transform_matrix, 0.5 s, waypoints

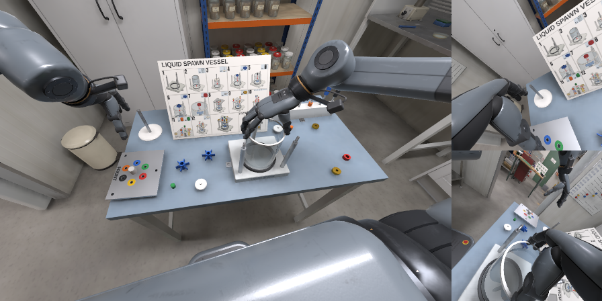R 410 -223 175, 0 -2 -100, 25 97 -2, 96, tips 16 -18 120, 29 109 122, 6 111 123, -18 105 122. L 520 177 222, 0 -1 -100, -99 -13 0, 96, tips 17 13 122, 29 -106 123, 6 -107 125, -18 -107 121. Base. Head -15 54. Camera 121 -19 533, 57 -15 -81, -26 -97 0
right matrix: -0.968 0.253 0.004 0.410 0.253 0.967 -0.018 -0.223 -0.009 -0.016 -1.000 0.175; gripper: 0.096; thumb: 0.016 -0.018 0.120; index: 0.029 0.109 0.122; middle: 0.006 0.111 0.123; ring: -0.018 0.105 0.122
left matrix: 0.132 -0.991 -0.003 0.520 -0.991 -0.132 -0.006 0.177 0.005 0.003 -1.000 0.222; gripper: 0.096; thumb: 0.017 0.013 0.122; index: 0.029 -0.106 0.123; middle: 0.006 -0.107 0.125; ring: -0.018 -0.107 0.121
base: 0.000 0.000 0.000
head: -0.261 0.936

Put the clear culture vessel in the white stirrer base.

right matrix: -0.968 0.253 0.005 0.410 0.252 0.967 -0.019 -0.224 -0.010 -0.017 -1.000 0.167; thumb: 0.015 0.007 0.124; index: 0.028 0.086 0.127; middle: 0.006 0.096 0.125; ring: -0.018 0.099 0.123
left matrix: 0.132 -0.991 -0.002 0.520 -0.991 -0.132 -0.006 0.177 0.005 0.003 -1.000 0.222; ring: -0.018 -0.105 0.121
